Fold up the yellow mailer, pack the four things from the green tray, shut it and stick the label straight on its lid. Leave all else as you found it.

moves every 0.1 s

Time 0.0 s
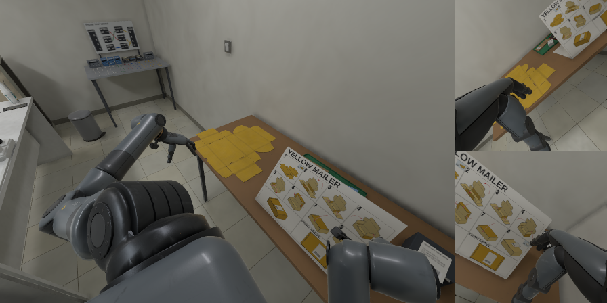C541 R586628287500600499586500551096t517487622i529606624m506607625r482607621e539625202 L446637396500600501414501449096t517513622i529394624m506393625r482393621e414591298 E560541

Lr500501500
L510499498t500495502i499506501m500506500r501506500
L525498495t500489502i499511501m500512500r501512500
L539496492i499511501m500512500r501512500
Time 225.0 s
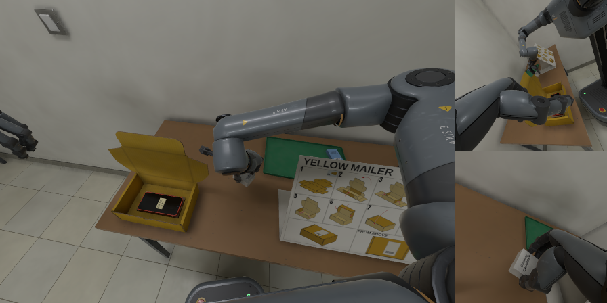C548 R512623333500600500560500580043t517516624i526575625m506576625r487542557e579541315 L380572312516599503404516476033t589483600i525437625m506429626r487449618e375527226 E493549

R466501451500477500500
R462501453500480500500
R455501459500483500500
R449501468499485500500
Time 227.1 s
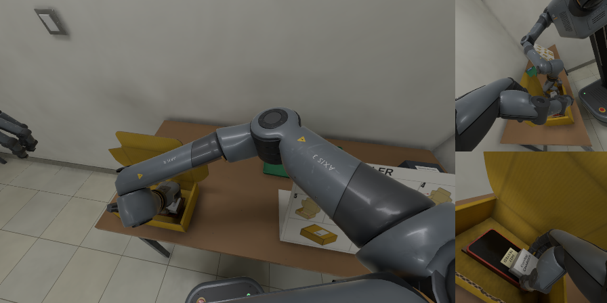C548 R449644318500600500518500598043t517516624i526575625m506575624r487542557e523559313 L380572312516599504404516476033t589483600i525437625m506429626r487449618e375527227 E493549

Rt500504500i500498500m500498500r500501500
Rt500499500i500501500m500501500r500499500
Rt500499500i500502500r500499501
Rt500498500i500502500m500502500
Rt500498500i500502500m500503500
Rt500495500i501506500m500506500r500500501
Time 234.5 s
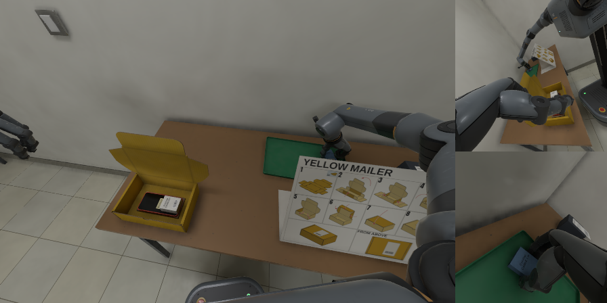C548 R616651379500600500600500504045t517515624i526577625m506576625r487540566e600556302 L380573312516599504404516476033t589483600i525437625m506429626r487449618e375527226 E493549

Rt500504500i499494500m500495500
Rt500499500i499494500m500500499
Rt500505499i500498499m500498499
Rt501512498i500497499m500496499r500500498
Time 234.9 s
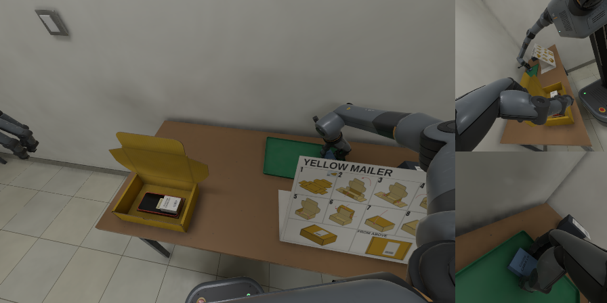C548 R616651379500600500600500504043t517515624i526574625m506574624r487540566e600556302 L380573312516599504404516476033t589483600i525437625m506429626r487449618e375527226 E493549

Rt501518497i500495498m500493498r500500497
Rt501515498
Rt501515498i499492499m500492498r500500497
Rr500500497
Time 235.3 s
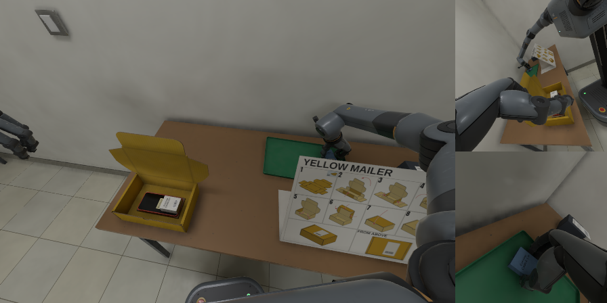C548 R616651379500600500600500504041t517517623i526575624m506574624r487540563e600556302 L380573312516599504404516476033t589483600i525437625m506429626r487449618e375527226 E493549

hold
Rr500500497
R500498499
R501488499
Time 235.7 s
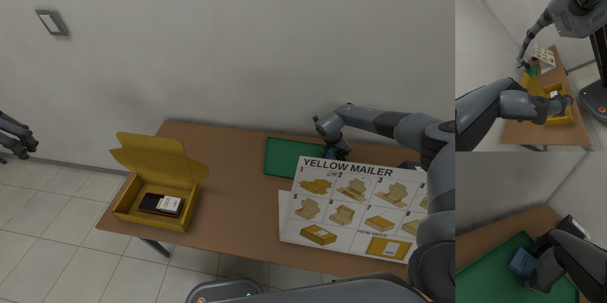C548 R616650379500600500600500504041t517517624i526574625m506574624r487540560e600556302 L380573312516599503404516476033t589483600i525437625m506429626r487449618e375527226 E493549

R501477500r500501498e505482497
R499466501500499500500e507478495
R494461500500498500500
R477465499500494500500r500501499
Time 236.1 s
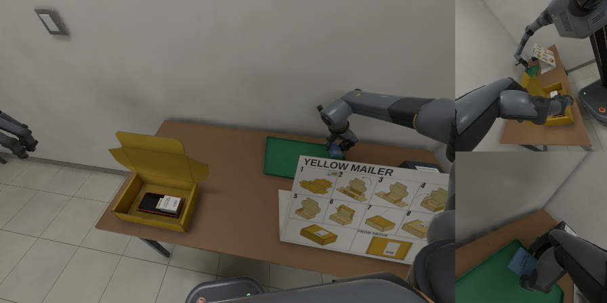C548 R614636379500600501600500507041t517517624i526574625m506574624r487541558e604547300 L380572312516599504404516476033t589483600i525437625m506429626r487449618e375527226 E493549

R458473498499489500500
R446483499499486500500
R441490499500485500500r500501499
R438494499500484500500
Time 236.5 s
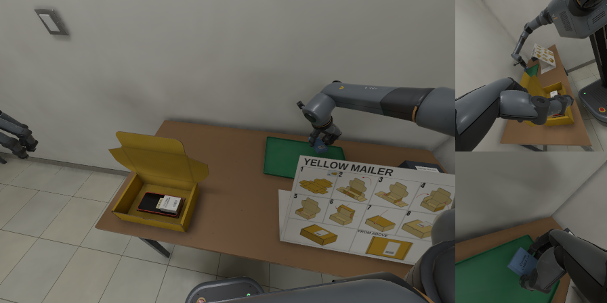C548 R591629378500600501596500527041t517517624i526574625m506574624r487542557e604542299 L380572312516599503404516476033t589483600i525437625m506429626r487449618e375527226 E493549

R438494499500484500500
R438494498499485500500
R438493498499485500500
R439493498500484500500e481497515
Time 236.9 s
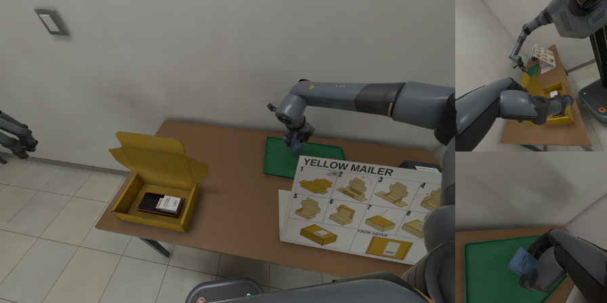C548 R564626377500600500587500549041t517517624i526574625m506574624r486543557e598541304 L380572312516599503404516476033t589483600i525437625m506429626r487449618e375527226 E493549

R439493498500484500500e479496515
R439494495500484501500e478498515
R441494490500484501500
R445495479500484500500
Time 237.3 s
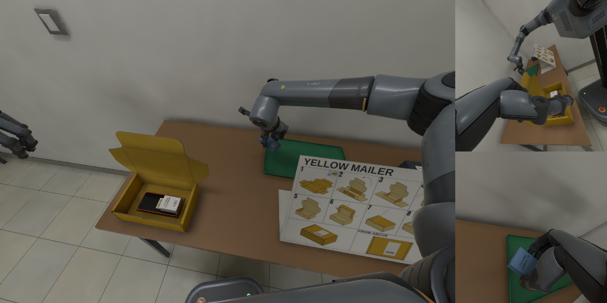C548 R539624374500600500573500568041t517517624i526574625m506574624r486543557e589539310 L380572312516599503404516476033t589483600i525437625m506429626r487449618e375527226 E493549

R450496467500484500500
R460498456500485500500
R469499448500486500500
R475500444499487501500
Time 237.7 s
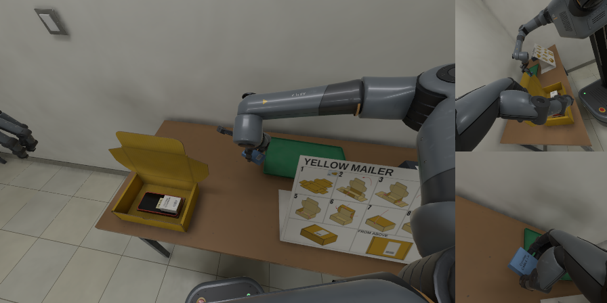C548 R522623354500600501556499583041t517517624i526574625m506574624r486543557e586538312 L380572312516599503404516476033t589483600i525437625m506429626r487449618e375527226 E493549

R476501443499488501500
R474501445500489500500
R471501446500489500500
R468501448499489500500
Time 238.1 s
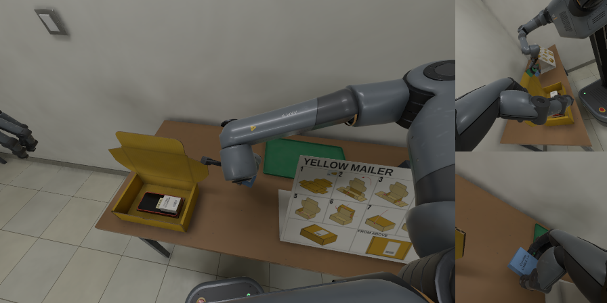C548 R511623331499600501541499591041t517517624i526574625m506574624r486543557e582537314 L380572312516599503404516476033t589483600i525437625m506429626r487449618e375527227 E493549

R464502450499489499500
R459501455499489500500
R454501461499490500500
R448501474500492500500
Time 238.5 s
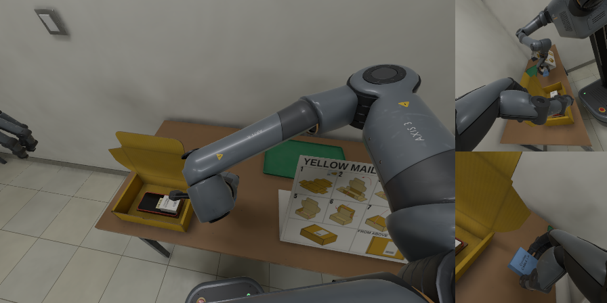C548 R492624312500600500527500596041t517517624i526574625m506574624r486543557e564542319 L380572312516599503404516476033t589483600i525437625m506429626r487449618e375527227 E493549

R443501487500494500500
R440502500500496500500
R440502509500497500500
R440501514500498501500
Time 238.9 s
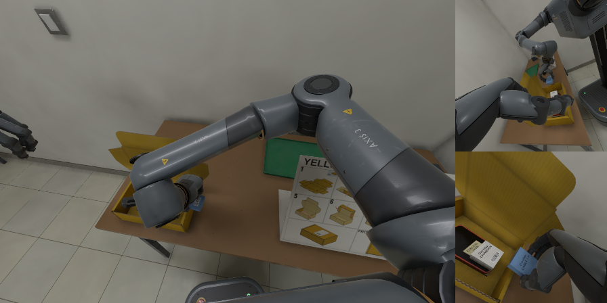C548 R467625313501600500522500598041t517517624i526574625m506574624r486543557e540546320 L380572312516599503404516476033t589483600i525437625m506429626r487449618e375527226 E493549

R441501516500498501500
R440501516500498501500
R441501515500498501500
R444504514
